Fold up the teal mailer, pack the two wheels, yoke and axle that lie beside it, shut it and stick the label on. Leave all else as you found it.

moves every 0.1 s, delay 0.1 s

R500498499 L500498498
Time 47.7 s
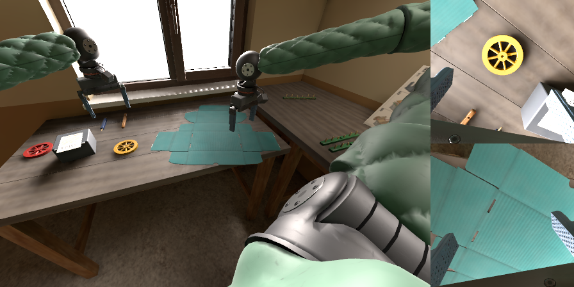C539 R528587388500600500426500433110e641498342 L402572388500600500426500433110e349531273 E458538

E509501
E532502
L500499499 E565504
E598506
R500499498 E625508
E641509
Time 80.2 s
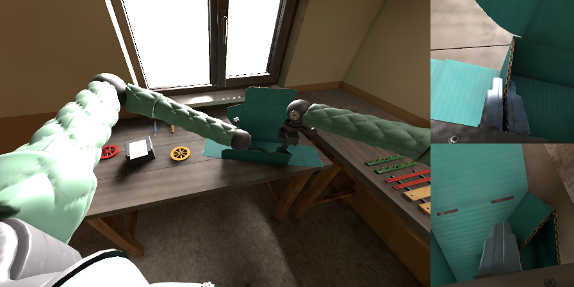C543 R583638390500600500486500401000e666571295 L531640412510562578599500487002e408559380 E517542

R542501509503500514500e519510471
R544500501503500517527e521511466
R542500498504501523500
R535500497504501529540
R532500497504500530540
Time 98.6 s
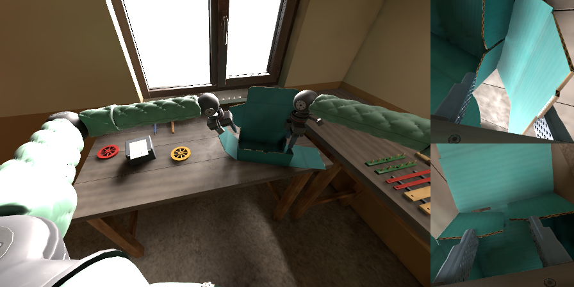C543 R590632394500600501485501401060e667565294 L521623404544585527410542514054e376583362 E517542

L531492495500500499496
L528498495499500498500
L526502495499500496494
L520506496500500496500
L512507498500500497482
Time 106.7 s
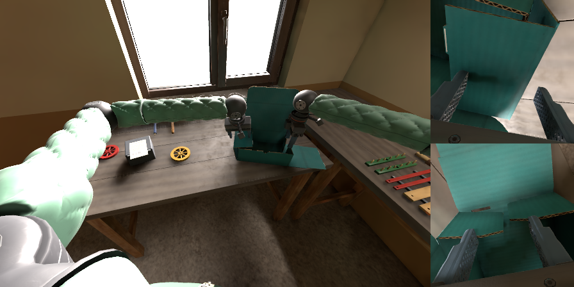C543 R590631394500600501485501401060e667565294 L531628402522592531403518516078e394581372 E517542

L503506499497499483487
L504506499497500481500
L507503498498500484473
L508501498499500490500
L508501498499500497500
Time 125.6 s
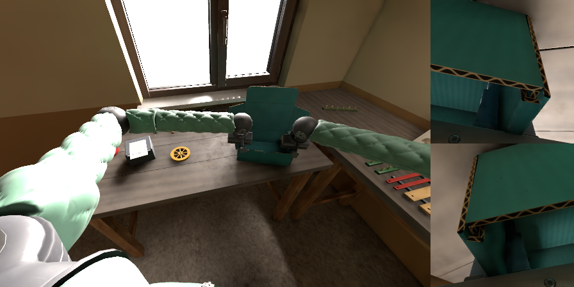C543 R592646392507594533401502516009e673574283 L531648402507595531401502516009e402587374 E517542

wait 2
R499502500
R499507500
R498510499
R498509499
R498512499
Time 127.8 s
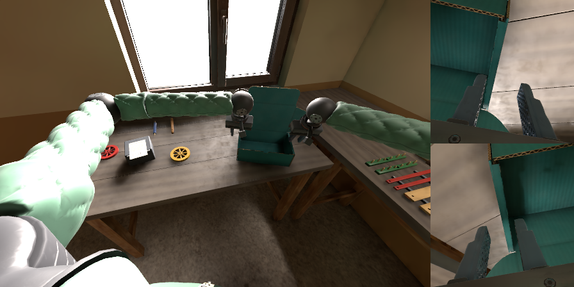C543 R594621388497592538400496501030e680564272 L522621398506595531403498523054e393572373 E517542

R526482490512468509500e522503448 L435494493493517504513
R526487493511467510500 L435500493493517504500
R524488497511468509506 L438500494493516504513
R521489502511470509500 L442501494493515504500
R521488505511470509500 L442501494493515504500
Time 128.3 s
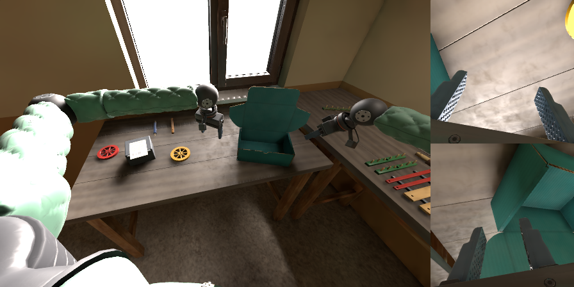C543 R607614386459580543417486446040e689566250 L490620395506598517414496551080e363568358 E517542

R520487509511470509506 L443502493494516504513e462492470
R519486513511469509500 L443504493494516504500
R516486517511469509500 L448507494494515504510
R515486520512467509500e484521539 L452514495494514504500
R510486523512469509500e480518547 L458519495495513504507
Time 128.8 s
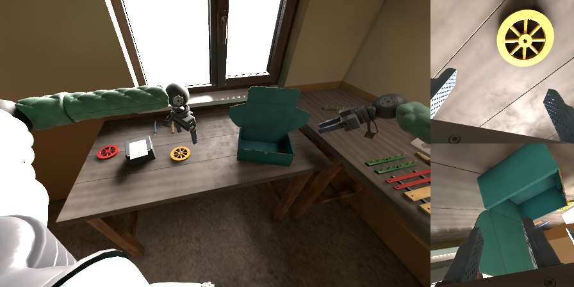C543 R617607393427564524461490409046e686575256 L462623393503600505432498573103e344564341 E517542

R503486528509477506500 L466521496496511503500
R495488531505487503500 L475517496497509502500
R488490530502494501500 L487510497
R486494524 L495503498499501501500
R491496513
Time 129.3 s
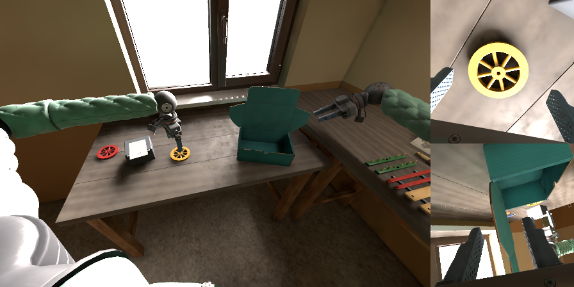C543 R616602407419557511484496401046e678578273 L452631391500600501442500581110e339565334 E517542

R498498503
hold
hold
hold
hold
R501500499
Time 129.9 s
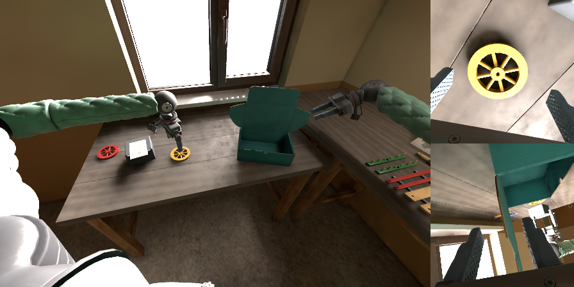C543 R614602409419557511483496401046e676578277 L452631391500600500441500581110e339565334 E517542

R502499498
hold
hold
hold
R500499499 L506514501
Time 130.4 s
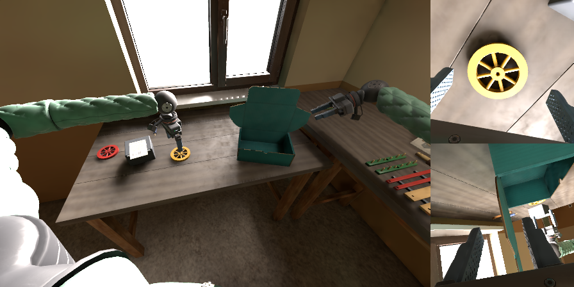C543 R615602409419557512483496401046e676578277 L452631391500600500441500581110e339565334 E517542

L510530503500501500500
L510538503
L507534502e511512511
L504528500e509508509
L502520499
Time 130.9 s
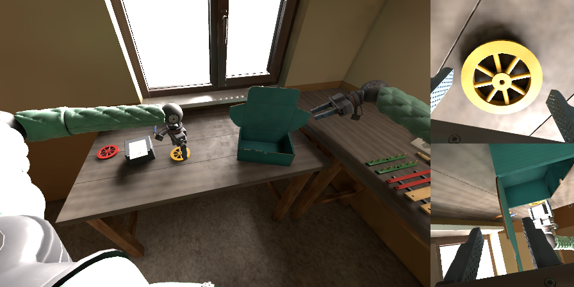C543 R615602409419557511483496401046e676578276 L455648392500600500442500581110e343570338 E517542

L501510498
hold
L500499499
L500499499500500500480
hold
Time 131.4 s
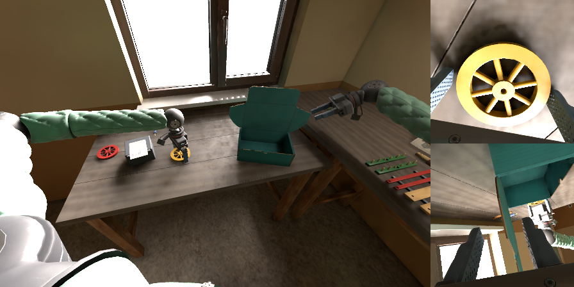C543 R615602409419557512483496401046e676578277 L456651392500600500442500581110e344571339 E517542

hold
hold
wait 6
L499498499
hold
hold
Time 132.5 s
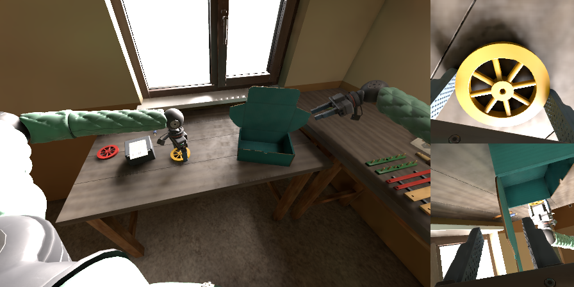C543 R615602409419557512483496401046e676578277 L455651392500600500442500581099e343571338 E517542

hold
L500481499
L501462499
L504446499
L509442499
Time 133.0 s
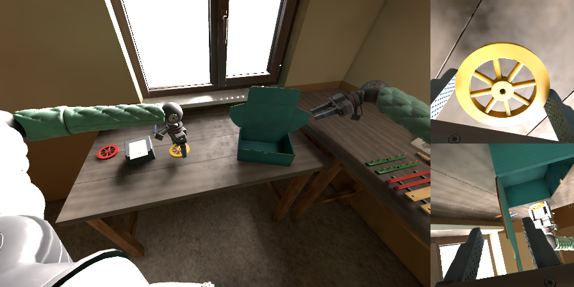C543 R615602409419557512483496401046e676578276 L456638392500600500442500581099e342568338 E517542

L525446499e518489521
L542458499500500500500e533494534
L557475499e544498543
L562490499
L566496498
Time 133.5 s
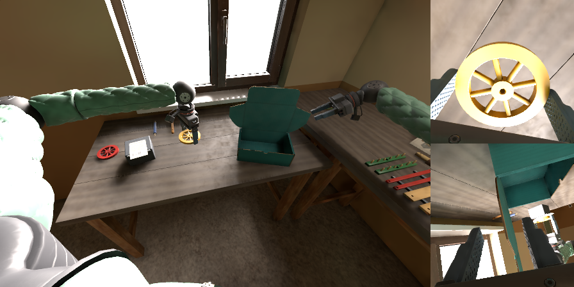C543 R615602409419557511483496401046e676578277 L477620392500600500442500581099e357564353 E517542

L565498498
L564499498
L564499498e560505534
L565499498
L565498499
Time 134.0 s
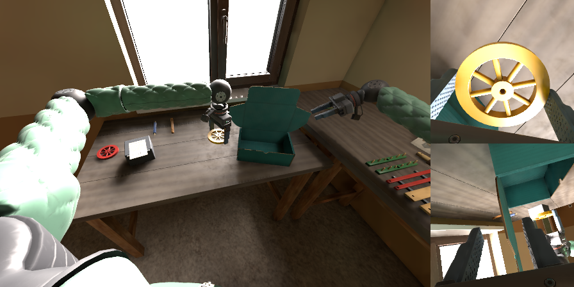C543 R615602409419557512483496401046e676578276 L511621392500600500442500581099e386567371 E517542

L565499498
L564498499e566505521
L563498499e564504517
L563498499e565503514
L561498498e563505510
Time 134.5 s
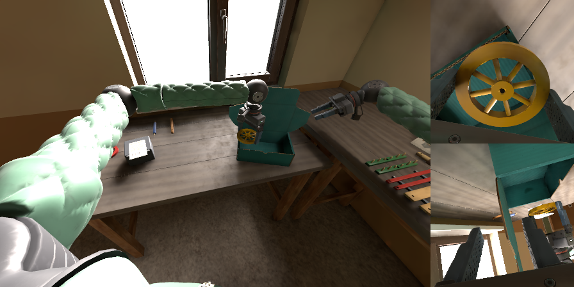C543 R614602408419557512483496401046e675578276 L544621391500600500442500581099e418569381 E517542

L559498499e563504507
L553498499e557503504
L547501499e552503502
Re496500507 L535508499
L522515499
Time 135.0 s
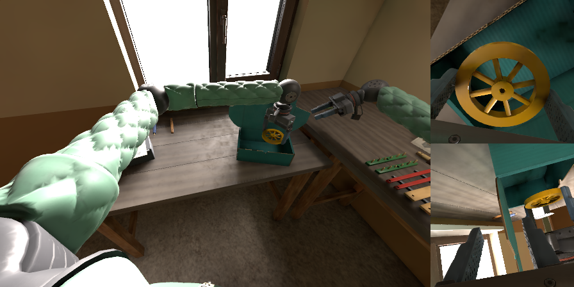C543 R614602408419557512483496401046e675578276 L570622391499600500442500581099e444568383 E517542

L509512499
hold
hold
L499498500
L499501500
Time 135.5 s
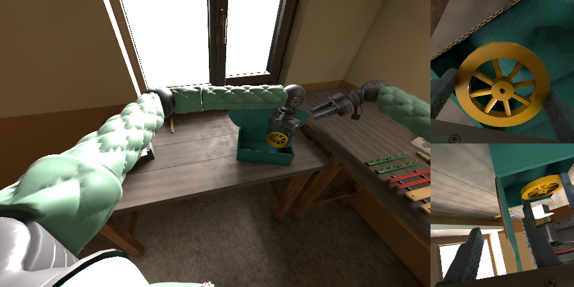C543 R614602408419557512483496401046e675577276 L573625391500600500442500581099e447571382 E517542

L499514499
L498527499
L497536500
L497536500
L498531499
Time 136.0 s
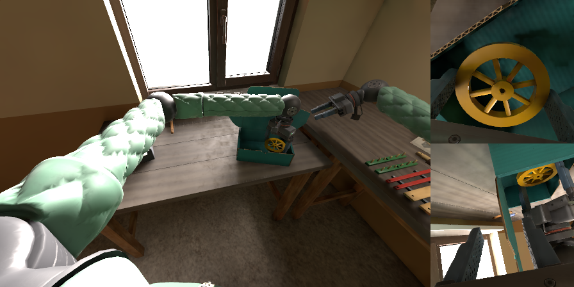C543 R614602408419557512483496401046e675577276 L573639391500600500442500581099e447578381 E517542

L499526498
L499520499e506512497
L499516499500500500511e506508498
L499507500
L499502499
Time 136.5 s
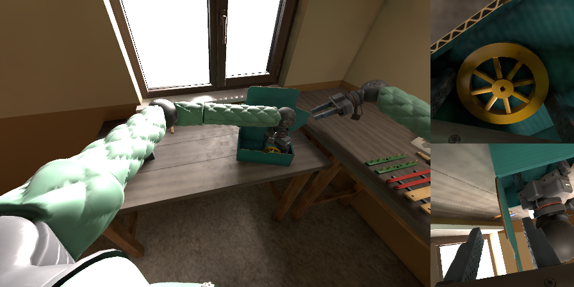C543 R614602408419557512483496401046e675577276 L573650391500600500442500581110e447583380 E517542

hold
hold
L499498500
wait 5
L498498499
hold
hold
hold
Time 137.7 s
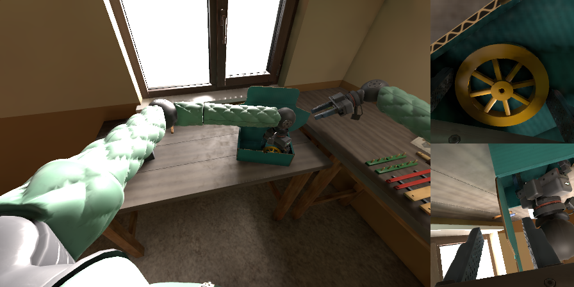C543 R614602408419557512483496401046e675577276 L572650391500600500442500581110e447583380 E517542

L499481499
L499462499
L499445499
L495440499e500475504
L480447500e486474504
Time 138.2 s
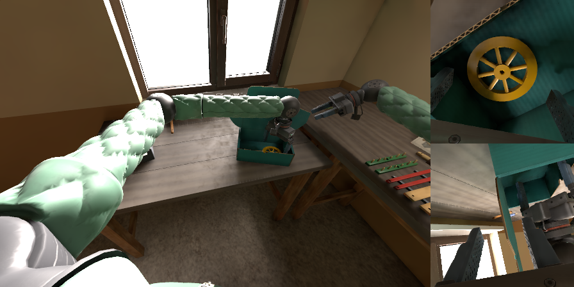C543 R614602408419557512483496401046e675577276 L572630391500600500442500581110e445574382 E517542

L461460500
L444478500
L435491500
L431499500500500500500e440502492
L431499500e440500489
